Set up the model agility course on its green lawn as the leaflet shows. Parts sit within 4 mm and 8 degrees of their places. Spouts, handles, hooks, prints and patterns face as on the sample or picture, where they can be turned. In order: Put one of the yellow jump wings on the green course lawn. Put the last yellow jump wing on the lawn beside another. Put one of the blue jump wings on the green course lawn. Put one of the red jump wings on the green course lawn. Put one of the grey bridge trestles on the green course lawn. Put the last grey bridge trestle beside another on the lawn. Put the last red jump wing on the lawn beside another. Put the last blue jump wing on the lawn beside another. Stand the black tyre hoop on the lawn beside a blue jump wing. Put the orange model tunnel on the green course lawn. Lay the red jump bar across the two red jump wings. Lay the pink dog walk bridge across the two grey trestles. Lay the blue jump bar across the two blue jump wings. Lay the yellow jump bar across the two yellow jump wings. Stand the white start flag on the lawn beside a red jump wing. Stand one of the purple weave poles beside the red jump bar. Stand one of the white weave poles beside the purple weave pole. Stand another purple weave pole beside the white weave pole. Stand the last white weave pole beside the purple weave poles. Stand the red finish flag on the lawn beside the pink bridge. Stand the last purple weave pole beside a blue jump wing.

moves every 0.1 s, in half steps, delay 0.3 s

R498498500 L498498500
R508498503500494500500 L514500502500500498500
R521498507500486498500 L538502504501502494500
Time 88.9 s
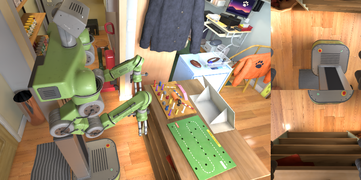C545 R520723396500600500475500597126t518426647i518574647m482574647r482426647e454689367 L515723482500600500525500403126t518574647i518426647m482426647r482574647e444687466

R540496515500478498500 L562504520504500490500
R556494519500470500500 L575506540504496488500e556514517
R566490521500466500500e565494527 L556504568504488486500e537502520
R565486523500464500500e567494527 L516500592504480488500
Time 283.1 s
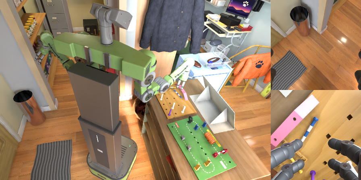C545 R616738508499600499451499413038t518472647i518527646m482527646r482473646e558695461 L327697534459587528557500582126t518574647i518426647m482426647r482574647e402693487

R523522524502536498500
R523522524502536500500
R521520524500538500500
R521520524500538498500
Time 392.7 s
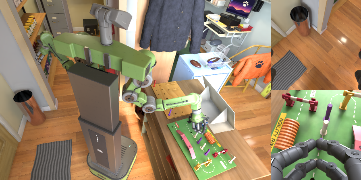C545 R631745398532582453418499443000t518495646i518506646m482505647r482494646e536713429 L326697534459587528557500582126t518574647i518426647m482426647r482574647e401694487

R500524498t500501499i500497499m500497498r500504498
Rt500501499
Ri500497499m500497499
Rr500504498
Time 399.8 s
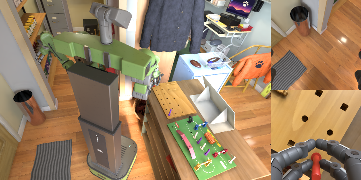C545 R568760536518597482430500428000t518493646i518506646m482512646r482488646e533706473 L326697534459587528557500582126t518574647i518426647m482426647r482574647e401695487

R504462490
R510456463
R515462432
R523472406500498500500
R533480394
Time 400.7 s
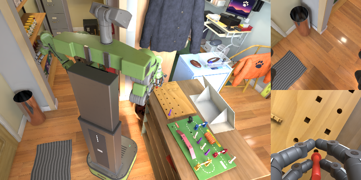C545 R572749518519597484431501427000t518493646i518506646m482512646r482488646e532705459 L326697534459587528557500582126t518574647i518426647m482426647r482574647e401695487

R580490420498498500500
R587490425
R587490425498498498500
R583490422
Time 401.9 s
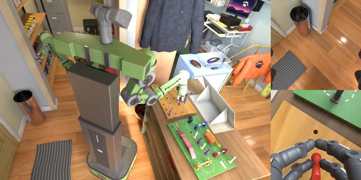C545 R614743463519597483434500425000t518493646i518506646m482512646r482488646e537705439 L326697534459587528557500582126t518574647i518426647m482426647r482574647e401695487

R460492407
R430494420
R412496429
R409502433
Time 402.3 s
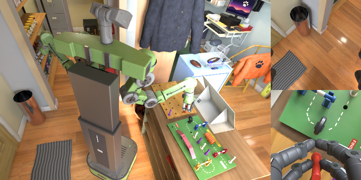C545 R619742442520597484435500424000t518493646i518506646m482512646r482488646e535705434 L327697534459587528557500582126t518574647i518426647m482426647r482574647e401695487

R418526440500498502500e414514494
R433552451 Le502496498
R458562469
R482556485
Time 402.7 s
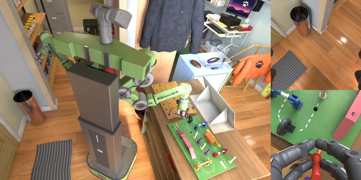C545 R603741426521596484435501424000t518493646i518506646m482512646r482488646e518706429 L326697534459587528557500582126t518574647i518426647m482426647r482574647e401695487

R495536495
hold
hold
hold
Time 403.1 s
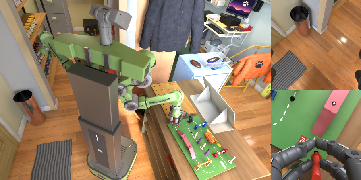C545 R593752419520597484436501423000t518493646i518506646m482512646r482488646e506710430 L326697534459587528557500582126t518574647i518426647m482426647r482574647e401694487

R504508501500498502500
R508514501502496502500
R506520501502496502500
R502520498
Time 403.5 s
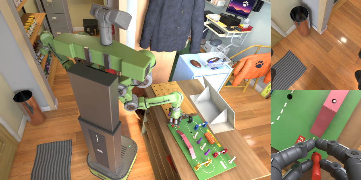C545 R593753419520597484436500423000t518493646i518506646m482512646r482488646e505710430 L326697534459587528557500582126t518574647i518426647m482426647r482574647e401694487

R502512498
hold
R500502500
hold
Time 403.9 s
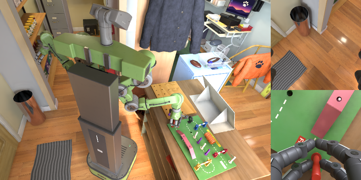C545 R593757419519597485438500422000t518493646i518506646m482512646r482488646e506712430 L326697534459587528557500582126t518574647i518426647m482426647r482574647e401694487

hold
hold
Ri500498499
Rt500499500i500501500m500497499r500503499
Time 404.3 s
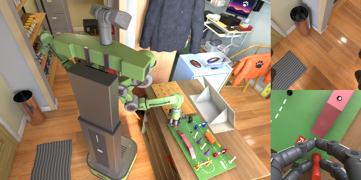C545 R593757419519597485438500422000t518493646i518506646m482512646r482488646e506712430 L326697534459587528557500582126t518574647i518426647m482426647r482574647e401694487

Rt500494500i500507500m500502500r500498500
Rt500491501i500510501m500505501r500495501
Rt500492501i500509501
R502500498r500496500
Rt500498500r500498500
Rm500501500
R500496498
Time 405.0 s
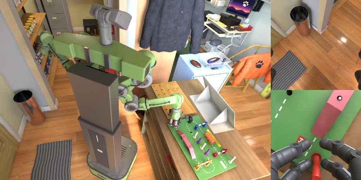C545 R593757419519597485438500422014t518485647i518515647m482516647r482484647e506712430 L326697534459587528557500582126t518574647i518426647m482426647r482574647e401694487

R500476500
R500452500
R500442500
R498446500
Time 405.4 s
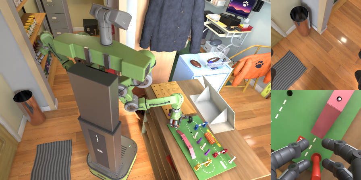C545 R593757419519597485438500422018t518483647i518517647m482517647r482483647e506712430 L326697534459587528557500582126t518574647i518426647m482426647r482574647e401694487

R500466500
hold
hold
Rt500503500i500497500m500496500r500503500
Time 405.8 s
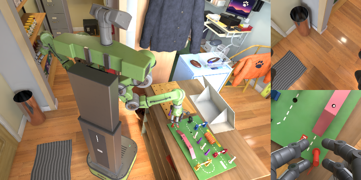C545 R593745420519597485438500422018t518483647i518517647m482517647r482483647e508708430 L326697534459587528557500582126t518574647i518426647m482426647r482574647e401694487

Rt500505500i500494500m500494500r500505500
Rt500505500m500494500r500505500
Rt500505500i500494500m500494500r500506500
Rt500505500i500494500m500494500r500506500
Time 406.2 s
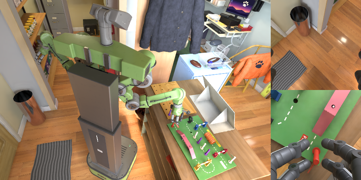C545 R593745419519597485438500422015t518484647i518516647m482516647r482484647e508707430 L326697534459587528557500582126t518574647i518426647m482426647r482574647e401694487

Rt500505500i500494500m500494500r500506500
R500502500t500505500i500495500m500495500r500506500
R500512498t500503499i500494498m500494498r500505498
R502520498t500512494i500481490m500481490r500518491
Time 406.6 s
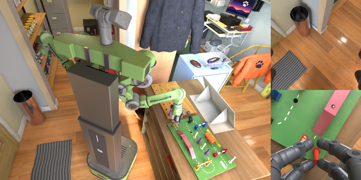C545 R593745420519597485438500422001t518491647i518508647m482508647r482491647e508707430 L326697534459587528557500582126t518574647i518426647m482426647r482574647e401694487

R502526498t500509495i500486493m500485492r500514493
R500528498t500504499i500494498m500492497r500507497
R500524498t500503499i500495498
hold
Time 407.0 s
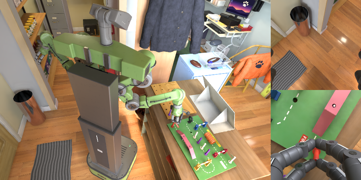C545 R593747420519597485437500422000t518494646i518505646m482507648r482492647e508708430 L326697534459587528557500582126t518574647i518426647m482426647r482574647e401694487

Rt500503498i500495497
hold
R502518498
R500504500
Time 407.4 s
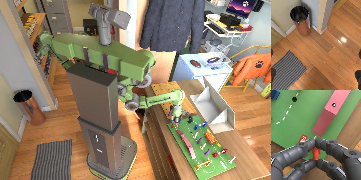C545 R593748419520597485438500422000t518493647i518506647m482507647r482492647e508709430 L325698534459587528557500582126t518574647i518426647m482426647r482574647e401694487

R502484500t500502499i500496499
R514456502498498500500t500499499i500500499m500497498r500503498e520494499
R526438504498494498500t500492500i500508500m500507499r500495500e539488498
R557450511500486498500t500488500i500514500m500512500r500489500
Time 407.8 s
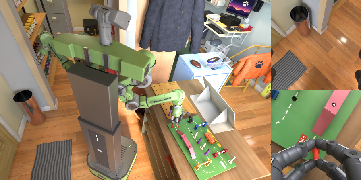C545 R593747419518597485437500422000t518493646i518506646m482506647r482492647e508708430 L326697534459587528557500582126t518574647i518426647m482426647r482574647e401694487

R588476518500480498500m500512500
R606494523498476498500
R605500527499472496500i500503500
R584504532499468494500
